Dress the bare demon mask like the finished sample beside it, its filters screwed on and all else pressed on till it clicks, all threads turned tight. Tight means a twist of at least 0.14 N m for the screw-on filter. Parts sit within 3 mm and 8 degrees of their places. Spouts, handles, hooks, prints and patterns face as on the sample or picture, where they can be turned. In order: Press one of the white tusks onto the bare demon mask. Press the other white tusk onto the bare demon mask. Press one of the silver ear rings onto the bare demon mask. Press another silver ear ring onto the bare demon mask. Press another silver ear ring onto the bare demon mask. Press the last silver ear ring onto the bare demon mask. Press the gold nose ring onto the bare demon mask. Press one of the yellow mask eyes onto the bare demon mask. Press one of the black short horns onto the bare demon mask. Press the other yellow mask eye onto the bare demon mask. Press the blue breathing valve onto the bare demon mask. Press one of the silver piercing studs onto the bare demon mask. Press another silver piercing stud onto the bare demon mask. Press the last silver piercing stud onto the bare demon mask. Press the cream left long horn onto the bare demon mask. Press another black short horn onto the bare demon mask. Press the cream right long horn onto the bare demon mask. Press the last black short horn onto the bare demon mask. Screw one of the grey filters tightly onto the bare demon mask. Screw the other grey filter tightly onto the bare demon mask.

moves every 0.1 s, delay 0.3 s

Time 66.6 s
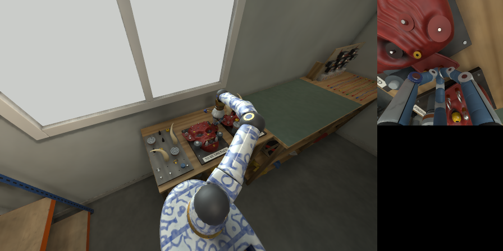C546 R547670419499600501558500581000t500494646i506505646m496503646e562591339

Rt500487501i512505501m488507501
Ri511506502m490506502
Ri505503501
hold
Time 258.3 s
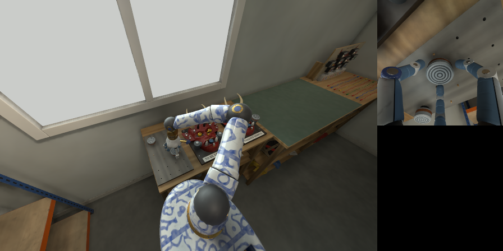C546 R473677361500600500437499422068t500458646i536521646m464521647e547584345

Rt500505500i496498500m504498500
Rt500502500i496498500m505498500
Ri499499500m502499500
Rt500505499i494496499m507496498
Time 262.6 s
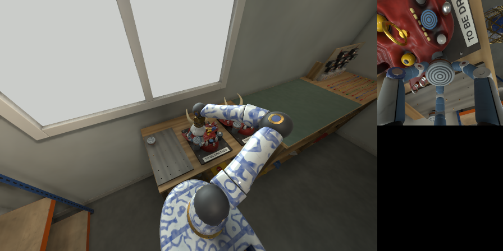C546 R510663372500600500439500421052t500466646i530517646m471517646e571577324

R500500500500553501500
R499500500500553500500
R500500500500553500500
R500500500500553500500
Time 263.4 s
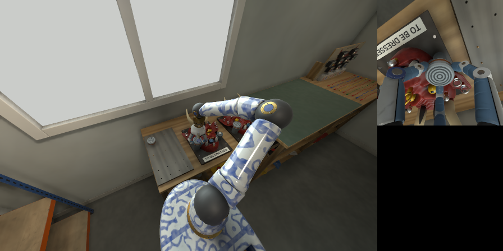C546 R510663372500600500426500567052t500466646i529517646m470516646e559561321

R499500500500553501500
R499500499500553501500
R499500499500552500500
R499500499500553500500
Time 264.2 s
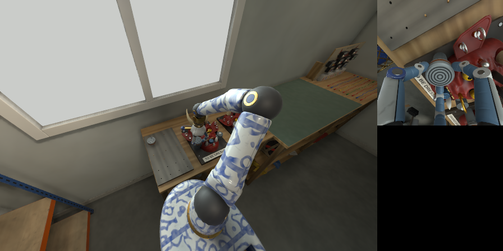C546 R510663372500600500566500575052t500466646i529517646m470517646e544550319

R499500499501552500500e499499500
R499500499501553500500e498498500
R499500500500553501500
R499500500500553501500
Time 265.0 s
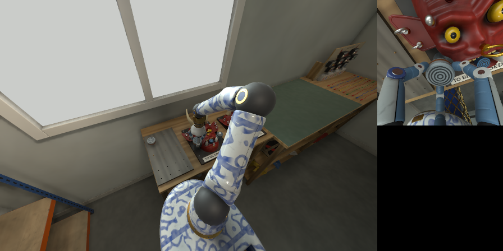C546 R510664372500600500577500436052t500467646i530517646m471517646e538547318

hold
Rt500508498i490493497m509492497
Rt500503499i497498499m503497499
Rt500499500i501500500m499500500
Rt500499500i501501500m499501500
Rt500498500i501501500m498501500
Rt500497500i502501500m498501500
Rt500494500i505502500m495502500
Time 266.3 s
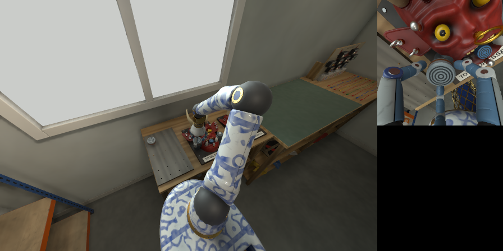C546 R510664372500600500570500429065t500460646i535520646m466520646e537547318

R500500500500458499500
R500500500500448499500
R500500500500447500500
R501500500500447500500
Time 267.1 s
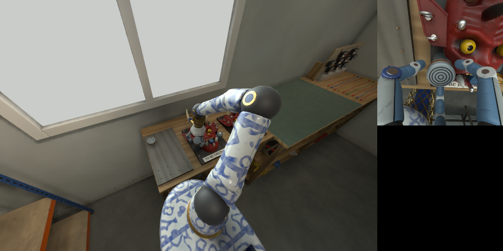C546 R510664372500600500599500510067t500458646i536521646m464521646e546551319

R500500500500446499500
R500500500500447499500
R500500500499447500500
R500500500499446500500
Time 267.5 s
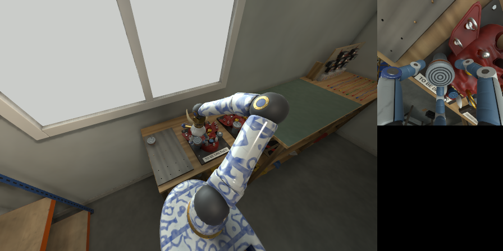C546 R510664372500600500555500584067t500458646i536521646m464521646e557559320

R500500500500447500500
R500500500500447499500
R500500500500447499500
R500500500500446500500
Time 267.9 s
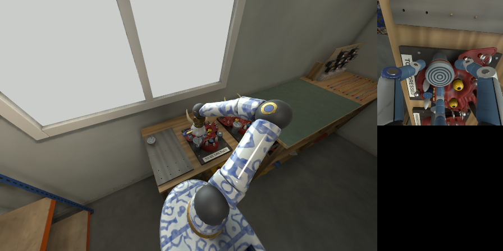C546 R510664372500600500479500598067t500458646i536521646m464521646e564566322

R500500500500446500500
R500500500500446500500
R500500500500447499500e510519504
R500500500500447499500
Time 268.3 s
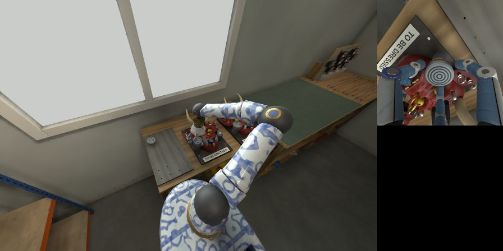C546 R510664372500600500416500555067t500458646i536521646m464521646e569573323

R500500500500447499500
R500500500500447500500
R500500499500450500500e507516502
R500500500500468500500
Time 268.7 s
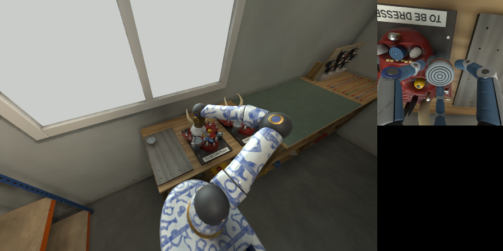C546 R510664372500600500402500479067t500458646i536521646m464521646e572580324

hold
hold
Rt500502501i498499501m502499501
Rt500504501i496498501m504498501
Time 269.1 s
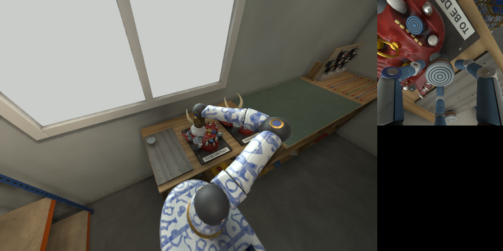C546 R510664372500600500429499429067t500458646i536521646m464521646e574585325

Rt500505500
Rt500506500i495498500m504497500
Rt500506500i495497500m505497500
Rt500502500i495497500m505497500
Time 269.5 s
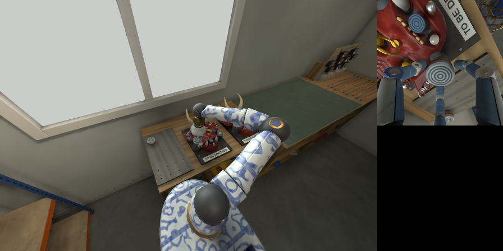C546 R510664372500600500429500429061t500462647i533519647m467519647e574584325

Rt500500499i499500500m505497500
Rt500505499i496497499m504498499
Rt500510498i490494497m508495497
Rt500514496i485491494m513492494
Ri484491494m514492494
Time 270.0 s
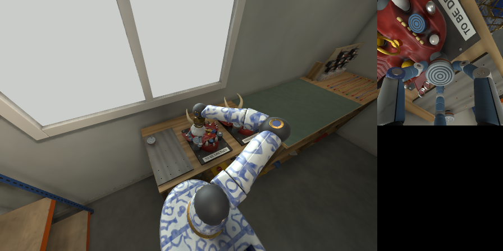C546 R510664372500600500429500429053t500465647i530518647m471517647e574584325

R500500499t500513496m514492495
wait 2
R500500500500520500500
R500500500500541500500
R500500499500550500500
R500500499500550500500e494487498
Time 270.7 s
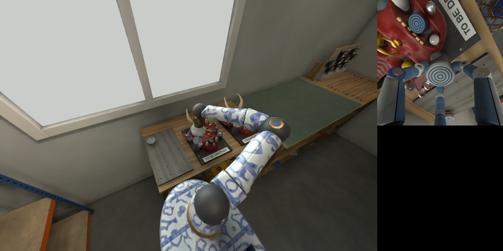C546 R510664372500600500422500437052t500466647i530517647m471516646e574583325

R499500500500551500500
R499500500500551501500
R499500500500551501500
R499500500500551501500
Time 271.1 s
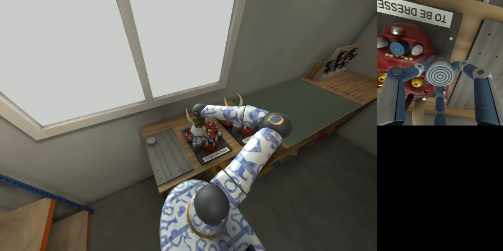C546 R510664372500600500400500506052t500466647i530517646m471516646e571577324

R499500500500551500500
R499500500500550500500i486491495e490486497
R499500500500551501500
R499499500500551501500
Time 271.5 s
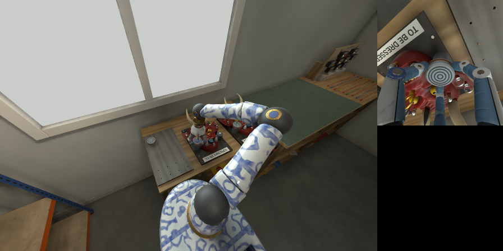C546 R510664372500600500431500572052t500466647i529517646m471516646e566570323

R499500500500551501500
R499500500501551500500
R499500500501551500500
R499500500500550500500
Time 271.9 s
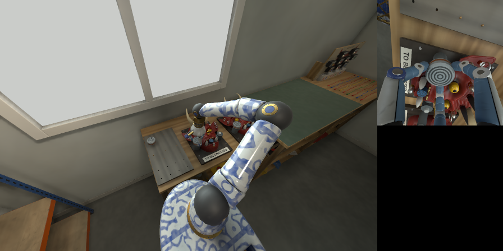C546 R510664372500600499499501600052t500466647i529517646m471516647e561563321

R499500500500550501500
R499500500501550501500
R499500500501551500500
R499500501500549500500
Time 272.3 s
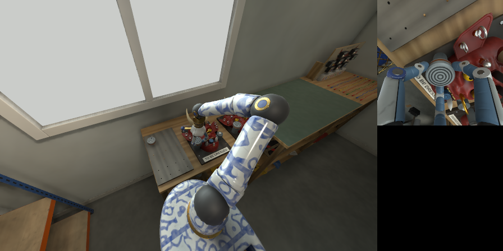C546 R510664372500600499559500580052t500466646i529517646m471517647e555558321

R499499501500538500500
R499499501501526500500
R499500500501520500500
R500500500500519500500
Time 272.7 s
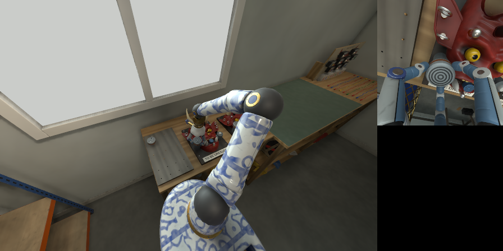C546 R510664372500600499599500517052t500467646i530517646m472518647e547552319

R500499500500519500500t500511497i484493495m513487494
R500499500500518500500
R499500500500514500500i483495495m512486495
R499499500500509500500
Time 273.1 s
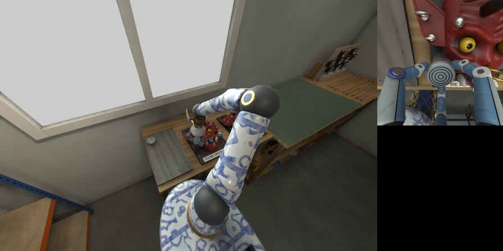C546 R510664372500600500600500491052t500467646i531515646m473520646e544550319

R500500500500496500500i482497495m511485495
Ri481498495m510483495
hold
hold
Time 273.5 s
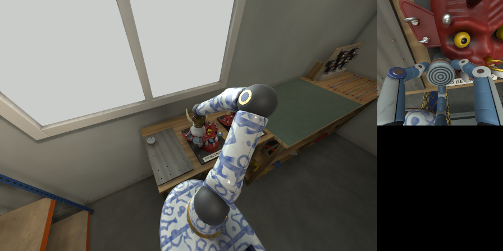C546 R510664372500600500598500478052t500467646i531515646m473520646e543550319

hold
R500500499500504500500
R500500499500507500500
R500500499500506500500i482498495m511484494
hold
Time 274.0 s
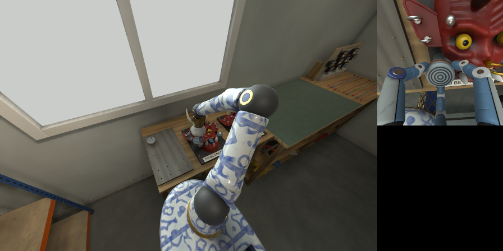C546 R510664372500600500598500480052t500467646i530515646m472519647e543550319

Ri481501495m510483494
hold
Rt500508498i488497497m510491497
Rt500503499i495500499m503495499
Rt500499500i501500500m499500500
Rt500499500i500501500m498500500
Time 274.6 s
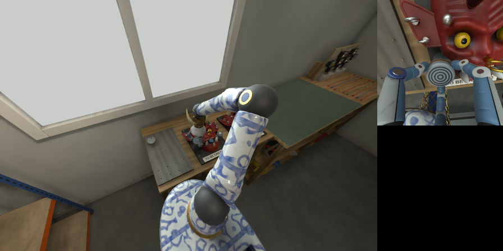C546 R510664372500600500597500476052t500467647i532514647m472520646e543550319

Rt500498500i501502500m498500500
Rt500498500i501502500m498501500
Rt500494500i504504500m495502500
Rt500494500i504505500m494502500
Ri502504500m495501500
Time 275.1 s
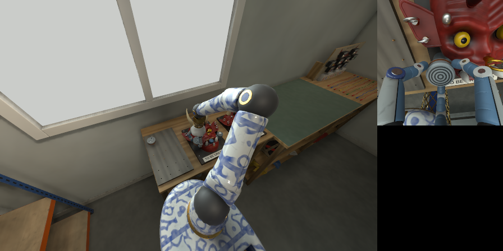C546 R510664372500600500597500475057t500464647i534516647m470520647e543550319

Rm497500500
hold
R500498500m499499500
R499496500
R499489500500499500500
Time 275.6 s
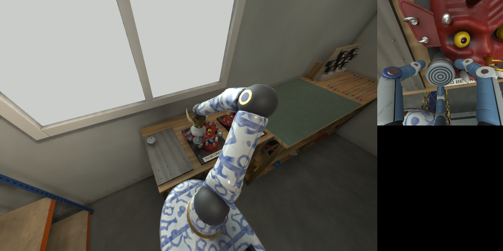C546 R510664372500600500597500475068t500458647i537520647m465522647e543550319

R496481500500498500500t500498500i502502500m498501500
R485480502500494500500
R472484504500490500500
R458492506500486500500
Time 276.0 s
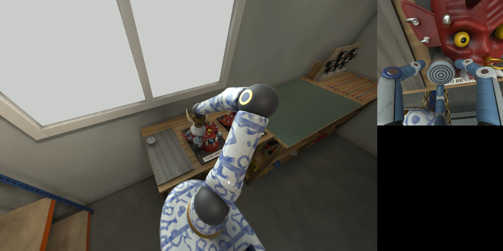C546 R510661372500600500597500476068t500458647i537520647m464521647e542548316

R449500508500483500500
R447506508500481500500
R449508507500481500500
R451509507500480501500
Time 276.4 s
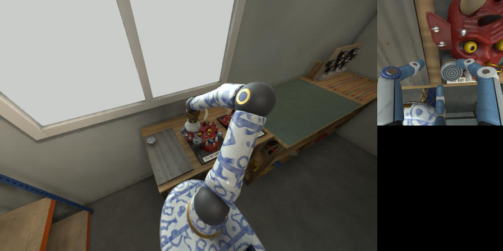C546 R496656374500600500600500492072t500457647i538522647m462522647e537549322

R452509507500480501500
R454510507501481500500
R454510507501481500500
R452510506500480501500
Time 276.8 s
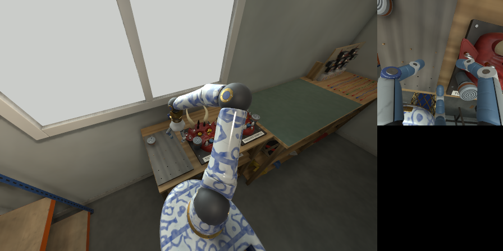C546 R475659377500600499598500520072t500456647i538522647m462522647e528557334

R451510507500480501500e475530523
R450510507501481501500e472532521
R450512507501482501500
R455512506501485500500
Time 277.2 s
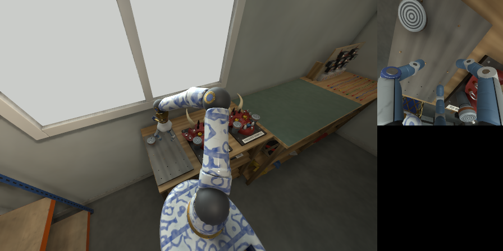C546 R455663380501600499588500548072t500456647i538522647m462522647e516568344

R464512506501489500500
R476511504501493501500
R487509502501496501500
hold
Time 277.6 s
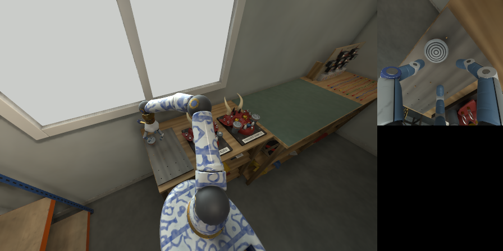C546 R435668382501600499574500568072t500456647i538522647m462522647e502580349

R499501500
R500500500500500500500
hold
hold
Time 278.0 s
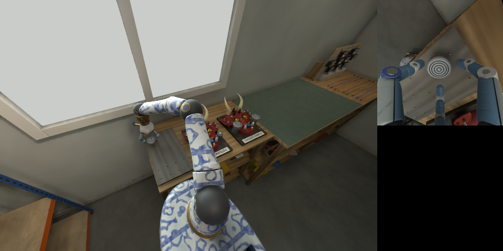C546 R430671383500600500570500571072t500456647i538522647m462522647e499583350

R501501498
R502503498
R502507499
R501509500
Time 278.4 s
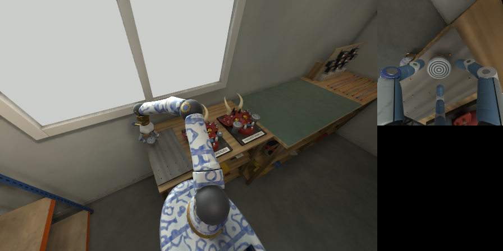C546 R430672383500600500570500571072t500456647i538522647m462522647e499583350

R500510500
R500510499t500503500i498499500m502499500
R500508499t500505500i496497500m504497500
R500505500t500505500
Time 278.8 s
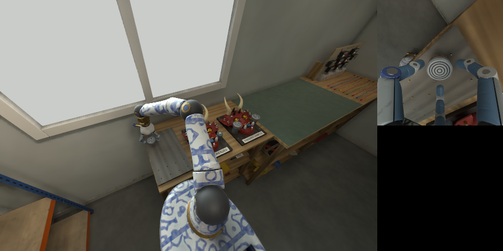C546 R430675383500600500570500571072t500456647i538522647m462522647e499584350

Rt500505500i496497500m504497500
Rt500505500i495498500m505498500
R500500500t500505500i495498500m505498500
Rt500505500i495498500m505498500
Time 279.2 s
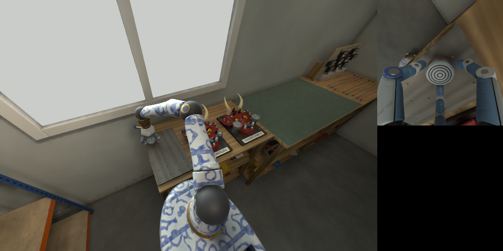C546 R430678383500600500570500571065t500461647i535520647m465520647e499585351

Rt500501500i499499500m504497500
Rt500503499i496497499m504497499
Rt500507498i490494497m509495497
Rt500512496i485492495m514492495
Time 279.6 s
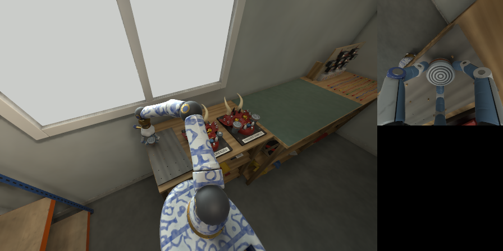C546 R430678383500600500570500571054t500465647i531518647m470517647e499585351

Ri485492495
hold
R500498500500499500500
R501491500500498500500i486491495
R504483500500496500500
R515475501500489500500
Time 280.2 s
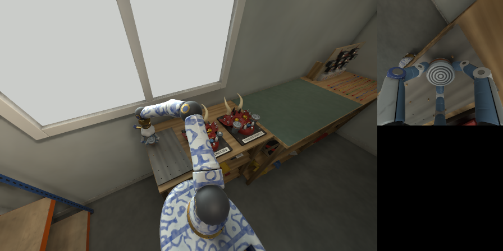C546 R430678383500600500570500571052t500467646i530518646m471517646e499585351

R528471502500482500500
R541472503500475500500
R548477503500471500500
R552481504499468499500
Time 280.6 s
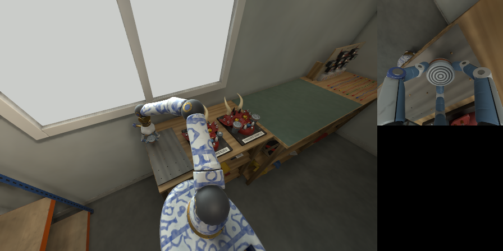C546 R434670383500600500561500579052t500467646i530518646m471517646e506579349

R555484504499466499500
R555486504499464499500
R555487504499463499500
R554487504499463499500
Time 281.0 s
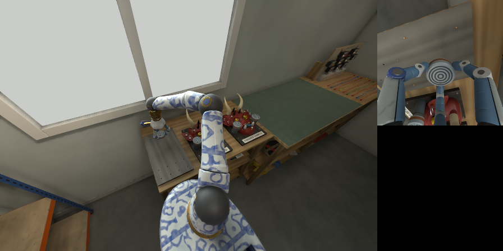C546 R455661385500600501522500598052t500467646i530517646m471517646e526573346

R554487504500462500500
R554487504500461499500
R553488504500461499500
R552488504499461499500e537510483
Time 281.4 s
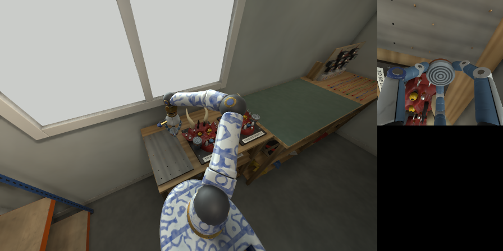C546 R475656386500600500475500597052t500467646i530517646m471517646e540572342

R553487504499461499500e535511483
R553487504500461499500e532510482
R553488503500461499500e529510481
R554489503500462499500
